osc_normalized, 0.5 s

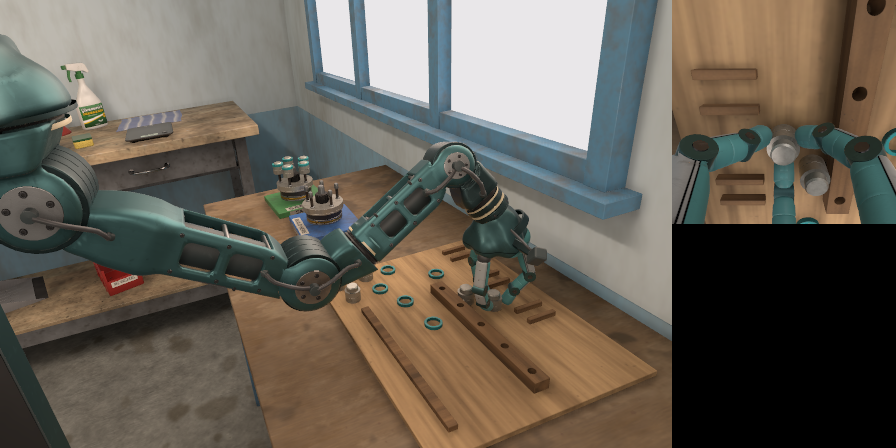R 668 -10 31, 0 0 -100, -90 44 0, 23, tips 0 -21 152, 17 10 153, -17 10 152. Base. Camera 286 -580 498, 20 88 -43, 96 -27 -10

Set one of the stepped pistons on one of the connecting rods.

[-0.005, 0.051, 0.162, 0.000, 0.003, 0.014, 0.90, 0.000, 0.019, -0.013, -0.026, -0.013, -0.020, 0.026, -0.013, -0.020, 0.000, 0.000, 0.000]
